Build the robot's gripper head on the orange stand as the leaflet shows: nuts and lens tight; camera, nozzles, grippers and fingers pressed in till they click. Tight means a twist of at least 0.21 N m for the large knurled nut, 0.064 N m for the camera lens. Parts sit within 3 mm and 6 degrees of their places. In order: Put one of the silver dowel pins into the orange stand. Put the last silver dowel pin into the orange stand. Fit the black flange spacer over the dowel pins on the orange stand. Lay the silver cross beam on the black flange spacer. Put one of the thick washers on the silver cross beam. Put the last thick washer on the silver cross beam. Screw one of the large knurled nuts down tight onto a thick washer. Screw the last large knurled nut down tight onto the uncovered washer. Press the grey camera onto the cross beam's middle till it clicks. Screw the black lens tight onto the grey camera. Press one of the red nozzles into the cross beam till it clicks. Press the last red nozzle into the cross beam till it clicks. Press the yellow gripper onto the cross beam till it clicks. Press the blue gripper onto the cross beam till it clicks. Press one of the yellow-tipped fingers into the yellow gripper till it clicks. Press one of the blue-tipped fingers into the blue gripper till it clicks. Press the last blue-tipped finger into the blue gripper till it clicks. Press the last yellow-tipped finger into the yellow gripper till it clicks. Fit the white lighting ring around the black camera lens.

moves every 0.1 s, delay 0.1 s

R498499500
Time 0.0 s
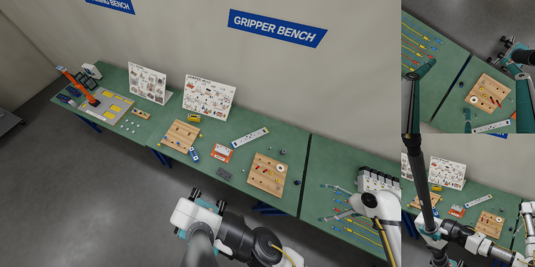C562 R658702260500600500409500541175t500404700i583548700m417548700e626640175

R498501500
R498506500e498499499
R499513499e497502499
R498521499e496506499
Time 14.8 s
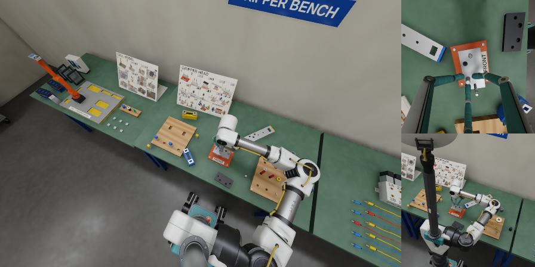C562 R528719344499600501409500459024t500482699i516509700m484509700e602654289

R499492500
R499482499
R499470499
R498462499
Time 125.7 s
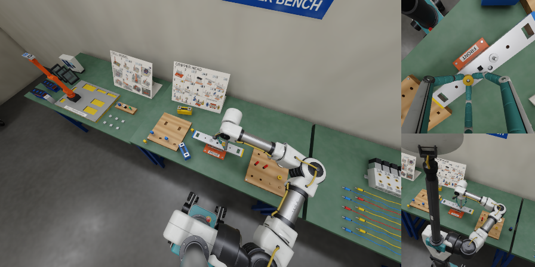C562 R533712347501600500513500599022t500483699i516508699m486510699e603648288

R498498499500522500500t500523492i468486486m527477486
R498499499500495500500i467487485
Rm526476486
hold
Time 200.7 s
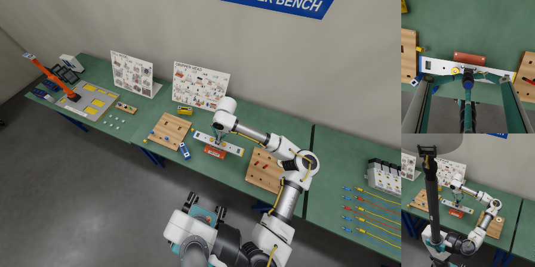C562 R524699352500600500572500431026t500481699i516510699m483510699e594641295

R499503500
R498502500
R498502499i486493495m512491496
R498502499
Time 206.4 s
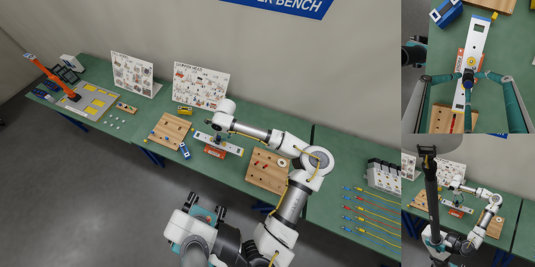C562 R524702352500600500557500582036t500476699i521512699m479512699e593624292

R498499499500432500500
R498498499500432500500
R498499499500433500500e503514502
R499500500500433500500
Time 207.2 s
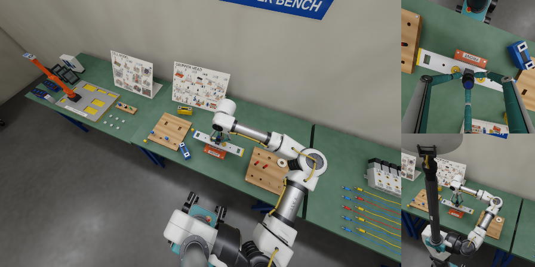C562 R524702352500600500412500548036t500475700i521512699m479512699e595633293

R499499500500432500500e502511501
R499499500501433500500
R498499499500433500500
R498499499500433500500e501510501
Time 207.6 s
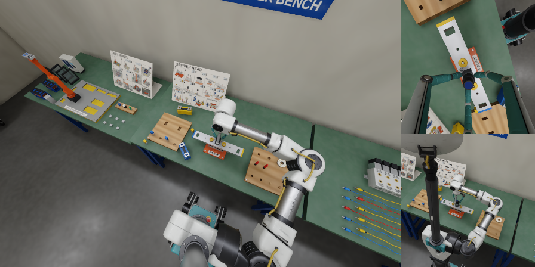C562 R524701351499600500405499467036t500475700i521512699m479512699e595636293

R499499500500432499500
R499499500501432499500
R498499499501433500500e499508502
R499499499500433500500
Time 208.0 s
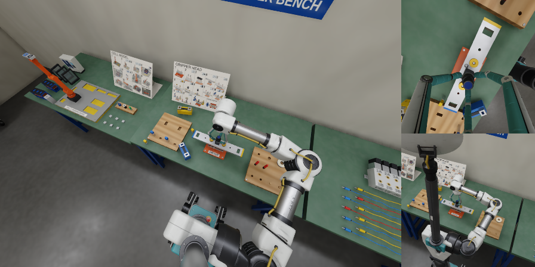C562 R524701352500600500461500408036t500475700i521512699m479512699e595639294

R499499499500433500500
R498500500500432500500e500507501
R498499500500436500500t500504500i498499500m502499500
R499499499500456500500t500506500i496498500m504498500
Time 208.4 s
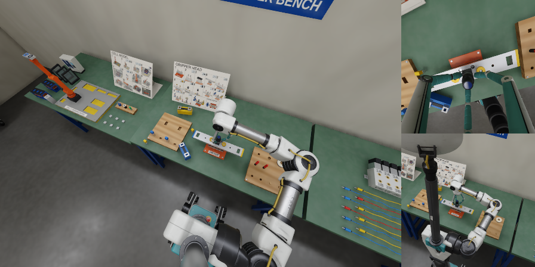C562 R524702352500600500542500409036t500475700i521512699m479512699e595642295

R499499499500478500500t500506500i496498500m504498500
Rt500502499i496498500m504498500
Rt500503499i499499500m502499500
Rt500507498i494496498m507496498
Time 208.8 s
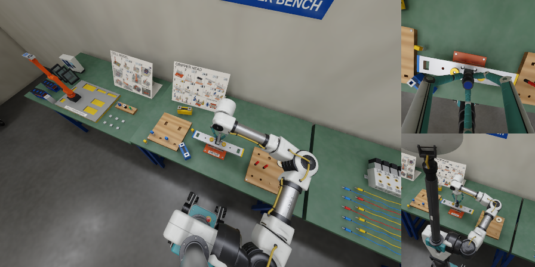C562 R524701351500600499574500432029t500480700i518510700m482510700e594643295

Rt500512497i489493496m512494496
Ri488493495m513493495
Ri489493496
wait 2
R499499499500525500500
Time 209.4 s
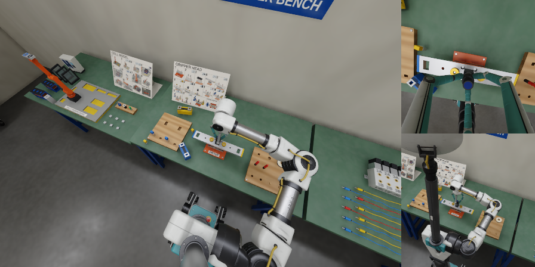C562 R524701351500600499573500432026t500481700i517510699m483510699e595643295

R499499499500550500500e502495498
R499499499500567499500
R499499499500571499500
R499499499500572499500e500493499
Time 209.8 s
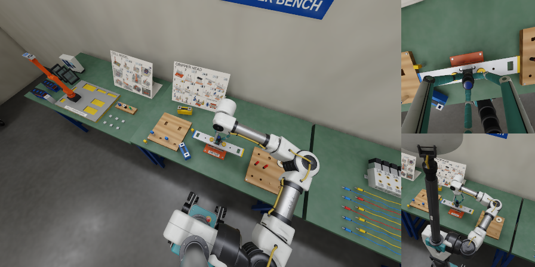C562 R524702351499600500534500406026t500481700i517509699m483510699e595642294

R499499499500573500500
R499499499500573500500e501491498
R499499499500572500500
R499499499500572500500i488494496m511492496
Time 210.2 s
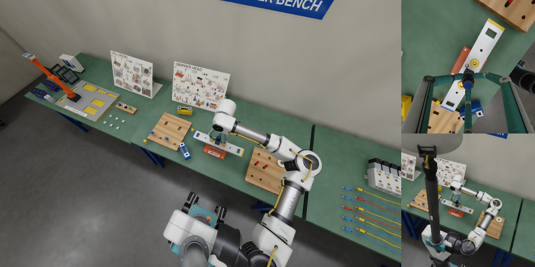C562 R524702351500600500448500415026t500481700i517509699m483510699e595639294

R499499499500572500500e500490498
R499499500500573500500
R498499500500573500500
R498499500500573500500e500491498
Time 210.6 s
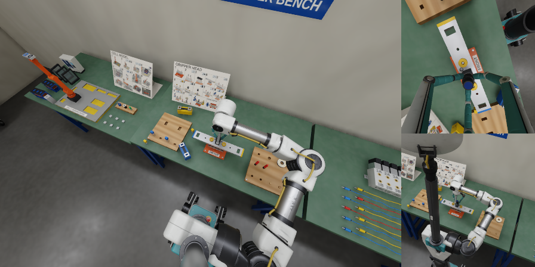C562 R524702351500600500401500487026t500481700i517510699m483510699e595635293

R499499500500572500500
R499499500500572500500e498486498
R499499500500572500500
R499499500500573500500
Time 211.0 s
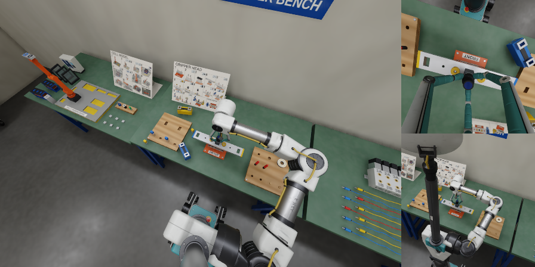C562 R524702351500600500428500569026t500481700i517510699m483510699e594631292

R499499500500573500500e499487497
R499499500500573500500
R499499500500572500500
R499499500500572500500
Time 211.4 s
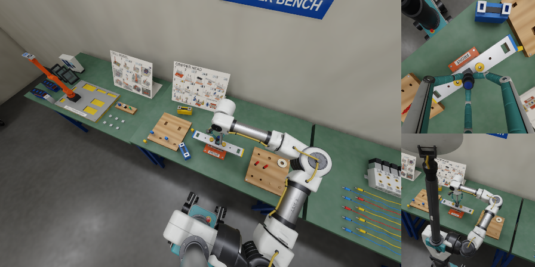C562 R524701351500600500510500600026t500481700i517510699m483510699e593626292

R499499500501572500500e496484497
R499499499501573500500
R499499499500573500500
R499499499500573500500e495485497
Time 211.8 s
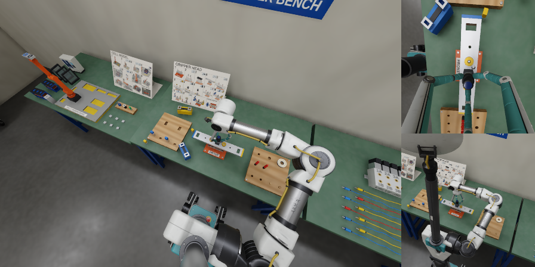C562 R524702351500600500584500555026t500481700i517510699m483510699e592621291

R499499500500568500500
R499499499500547499500
R499499499500524500500
hold
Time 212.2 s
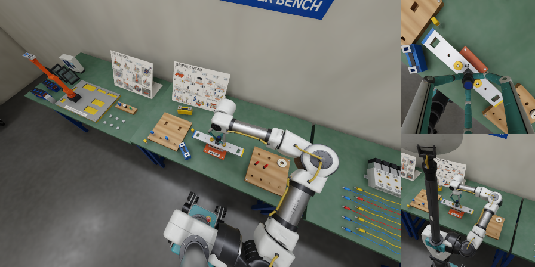C562 R524702352500600500597500477026t500481700i517510699m483510699e591616290

hold
Ri488494496m511491496
Rt500508498i491496497m508493497
Rt500503499i497498499m503498499
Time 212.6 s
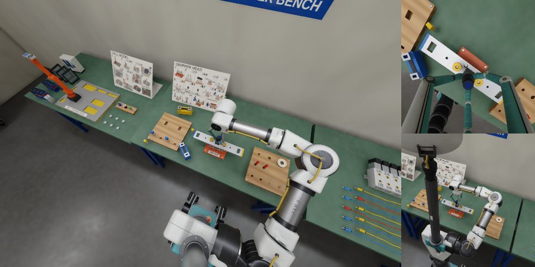C562 R524702352500600500596500471026t500481700i517510699m483510699e591616290

Rt500499500i501500500m500501500
Rt500499500i501501500m499501500
Rt500498500i501501500m498501500
Rt500498500i502501500m498501500
Rt500497500i502501500m498501500
hold
R499499500500496500500
R499499500500477500500e500504502
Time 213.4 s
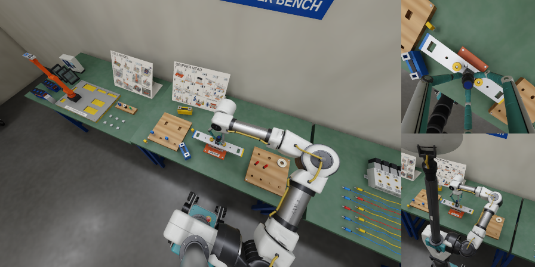C562 R524702352500600500596500471035t500476700i521512699m480512699e591616290

R499499500500455500500
R498499499500439499500
R499499499500434500500
R499500499500433500500e506517503
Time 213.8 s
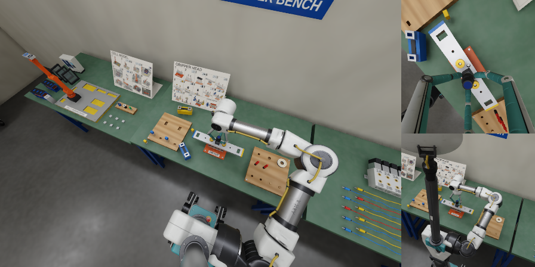C562 R524702352500600500599500515035t500476700i521512699m479512699e591618290

R499499500500433500500
R498499499500433500500
R498500499500433500500e504516503
R499500499500432500500
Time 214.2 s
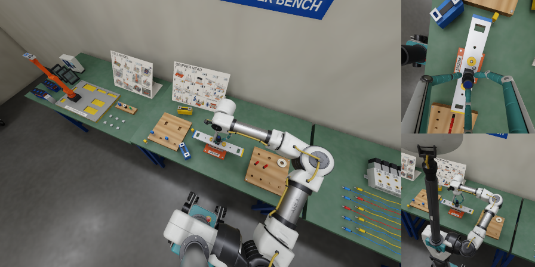C562 R524702352500600500556500583035t500476700i521512699m479512699e593624292

R499499500500432500500e502511502
R498498500500432500500
R498499499500433500500
R498500499501433500500
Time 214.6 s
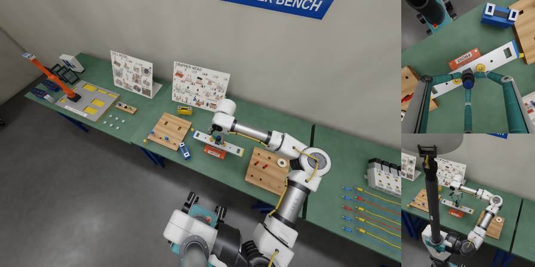C562 R524702352500600500475500597035t500476700i521512699m479512699e594629292

R499500499500433500500e502512502
R499499499500433499500
R499499499500433499500
R498499500500432500500e501512502
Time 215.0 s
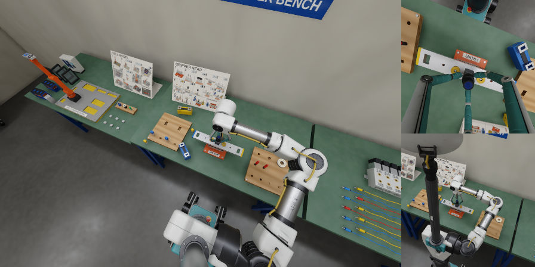C562 R524702351500600500412500547035t500476700i521512699m479512699e595633293

R498499500500432500500
R499499500500433500500e502508500
R498499499501433500500
R499498500501433500500
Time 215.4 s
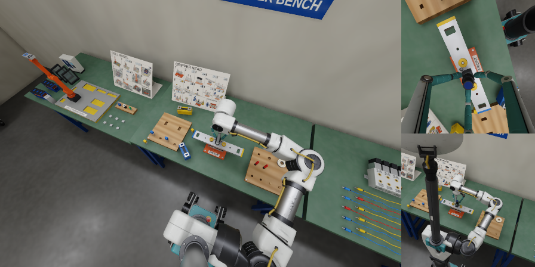C562 R524702351500600500406499466035t500476700i521512699m479512699e595637293

R499499499500432500500
R499500499500432499500e499508502
R498499500500433499500
R498499499501433500500
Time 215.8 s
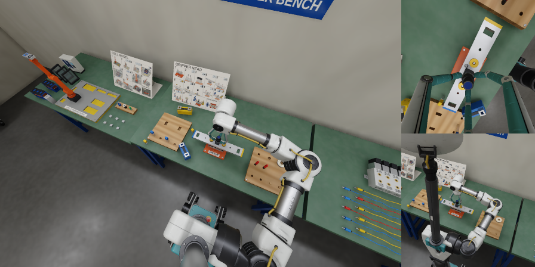C562 R524702351499600500462499407035t500476700i521512699m479512699e595640294

R499499499500433500500e500507501
R499500499500432500500
R499499500500436500500t500504499i498499500m502499500
R498499500500456500500t500506499i496498500m504498500
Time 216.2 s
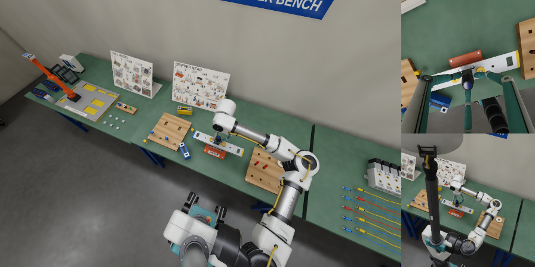C562 R524702351500600500543500410035t500476700i521512699m479512699e594642294

R499499500500478500500t500505500m504498500
Rt500499500i496498500m504498500
Rt500501500i499500500m501499500
Rt500507498i492495497m508495497
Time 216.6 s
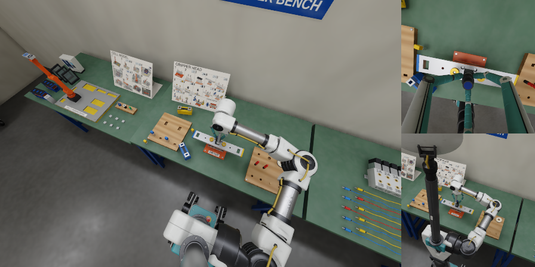C562 R524702352500600499575500433029t500479700i518510700m482511700e594644295

Rt500514496i485491494m516491494
Rt500518494i480488492m522488492
Rm521488492
Rt500511497i487492496m514492495
hold
Rm514491495
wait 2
R499499499500525500500e501496499
R499499499500550500500
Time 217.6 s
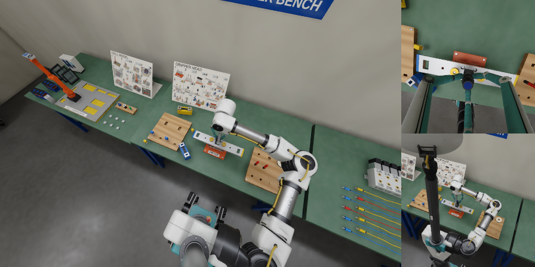C562 R524702351500600499574500433026t500481699i516509699m483510699e594644295

R499499499500567500500
R499499499500571500500t500512496i485492494m515490494e502494498
R498499499500572499500t500514496i483491494m517489494
R498499499500573499500t500515495i481490493m519488492e501491498
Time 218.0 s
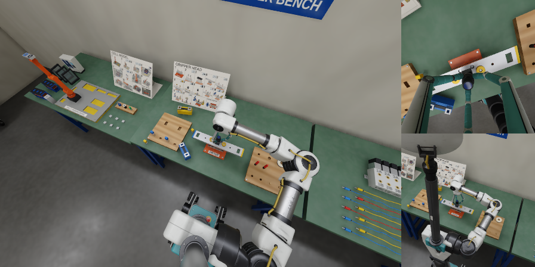C562 R524702351499600500514500401026t500481699i516509699m483510699e595642294

R498499499500572500500t500516495i481489493m520487492
R499499500500572500500e501492498
R499499500500572500500
R498499500500573500500e500490498
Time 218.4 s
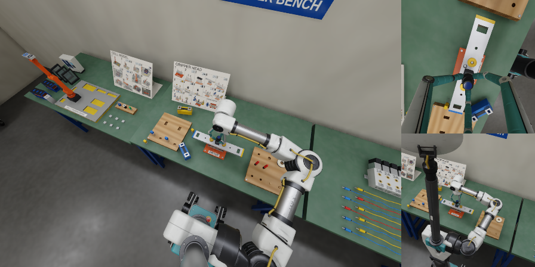C562 R524702351500600500432500427026t500481699i516509699m483510699e595639294

R499499500500573500500
R499499500500573500500
R499499500500572500500e500491498
R499499500500572500500i479490492
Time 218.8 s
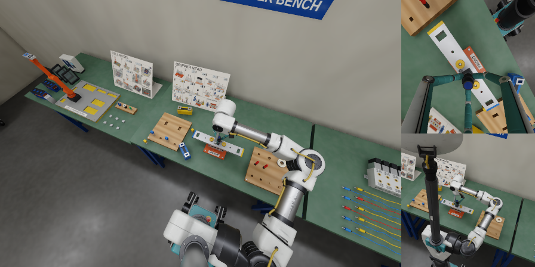C562 R524702352500600500400500508026t500481699i517509699m483510699e595635293

R499499500500573500500e498486498
R499499500500573500500
R499499500500573500500
R499499500500572500500e498488498
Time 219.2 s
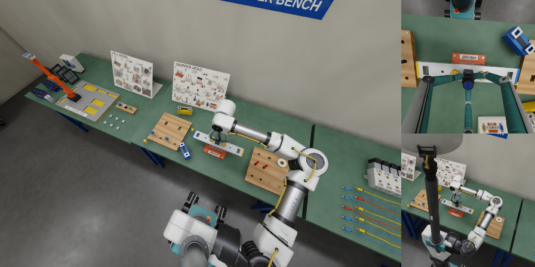C562 R524702352500600500444500583026t500481699i516509699m483510699e594631293

R499499500500572500500
R499499500500572500500
R500499499500573500500e498485496
R500499499500573500500
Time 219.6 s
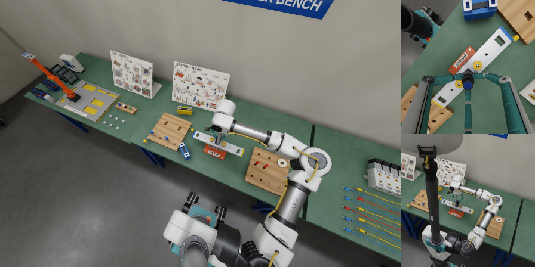C562 R524702351500600500530500595026t500481699i516509699m483510699e593626292

R499499499500573500500
R499499499500572500500e495484497
R499499499500572500500
R499499499500568500500i480489492m519486492
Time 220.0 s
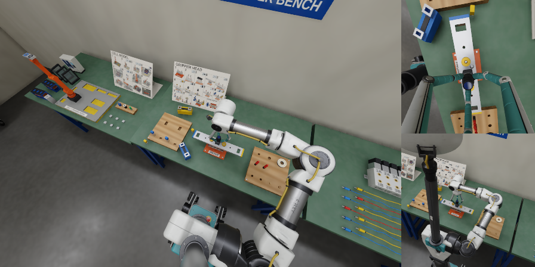C562 R524702352500600500593500536026t500481699i516509699m483510699e592621291

R499499499500548500500
R499499499500524500500
Rt500513496i483491494m517488493
Rt500510497i486493495m513490495
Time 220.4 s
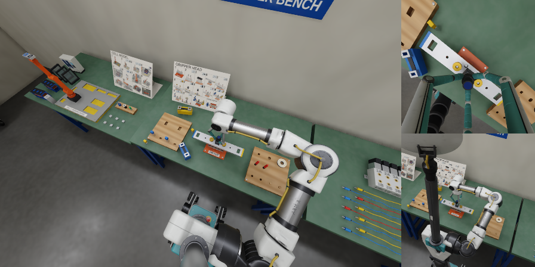C562 R524702352500600500596500474026t500481699i516509699m483509699e591616290

Rt500511497
Rt500508498i490495497m510493497
Rt500503499i496498499m504498499
Rt500499500i501500500m500501500
Ri501501500m499501500
Rt500499500i501501500m498501500
Rt500498500i501501500m498501500
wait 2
R499499500500497500500i502501500m499500500
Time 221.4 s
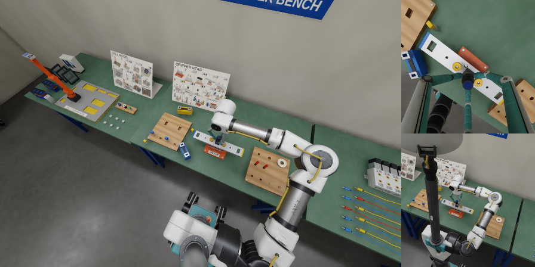C562 R524702351500600500596500473033t500477699i519511699m480512700e591616290

R499499500500479500500t500499500
R499499499500459500500e504510502
R499499499500444500500
R499499499500439500500m500501500
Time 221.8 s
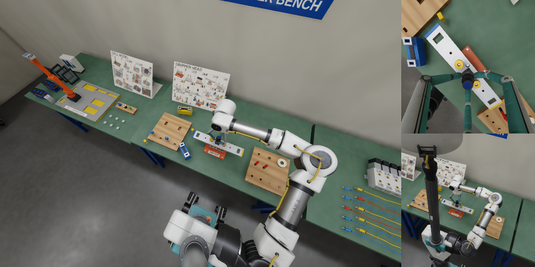C562 R524702352500600500600500504035t500476699i521512699m479512700e591618290

R498499500500438500500e504515503
R498500500500438500500
R499499500500438499500
R499499499501438500500
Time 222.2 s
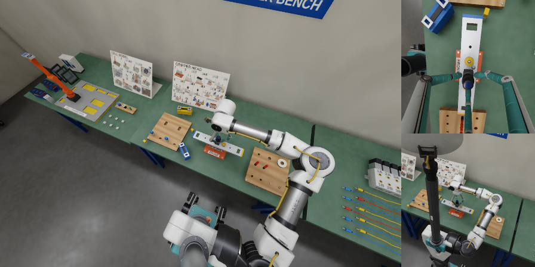C562 R524701351500600500569500572036t500476699i521512699m479512700e592622290

R499499499500438500500e503512502
R498499499500441500500t500502500i498499500m503498500
R498499500500459499500t500504500i496498500m504497500
R498500499500479500500t500504500i496498500m504497500
